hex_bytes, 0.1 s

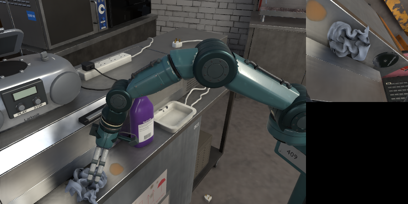R -161 514 525, -37 93 -1, 4 0 -100, 106, tips 0 -84 109, 10 83 110, -10 82 110. Camera 670, 0 52 85, 100 0 0

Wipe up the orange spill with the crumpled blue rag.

82D7F6879800800800000800800800800800800800800800
